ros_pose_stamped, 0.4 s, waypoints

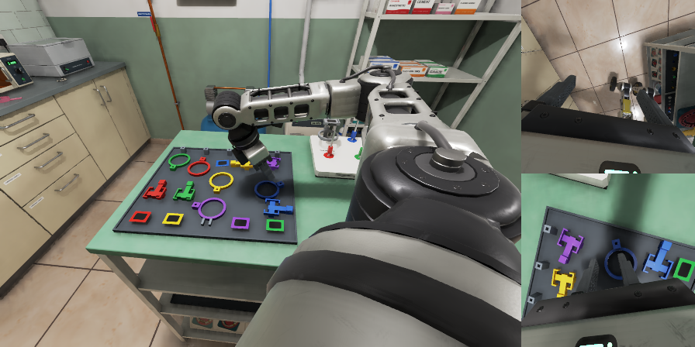R 331 -442 920, -22 -37 -90, -86 51 0, 36. L 420 358 1069, 0 0 -100, 0 -100 0, 110. Base. Head -55 40. Camera 89 -70 1281, 44 -63 -64, -82 -57 0
right_pose: {position: {x: 0.3307, y: -0.4415, z: 0.9204}, orientation: {x: 0.483, y: -0.848, z: 0.108, w: 0.191}}
right_gripper: {position: 0.0359}
left_pose: {position: {x: 0.4203, y: 0.3581, z: 1.0686}, orientation: {x: 1.000, y: 0.000, z: 0.000, w: 0.001}}
left_gripper: {position: 0.1100}
base: {forward: 0.0000, left: 0.0000, turn_left: 0.000}
head: {pan: -0.958, tilt: 0.695}

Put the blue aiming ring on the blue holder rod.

right_pose: {position: {x: 0.3151, y: -0.4457, z: 0.9159}, orientation: {x: 0.487, y: -0.844, z: 0.109, w: 0.195}}
left_pose: {position: {x: 0.4202, y: 0.3581, z: 1.0687}, orientation: {x: 1.000, y: 0.000, z: 0.001, w: 0.001}}
base: {forward: 0.0000, left: 0.0001, turn_left: 0.000}
